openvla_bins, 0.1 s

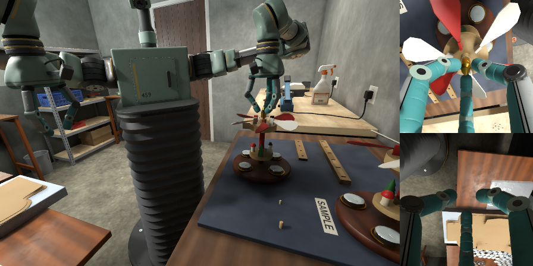R -336 -15 411, 6 94 35, -72 28 -63, 31, tips 0 -23 146, 20 12 147, -20 12 146. L 193 -76 542, 5 94 32, -99 0 15, 18, tips 0 17 146, 14 -9 146, -15 -9 146. Base. Camera 352, -6 -94 -35

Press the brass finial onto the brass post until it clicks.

128 128 128 128 128 128 55 128 128 128 128 128 128 128 128 128 122 119 126 128 134 130 18 128 126 128 126 129 128 130 129 128 128 128 128
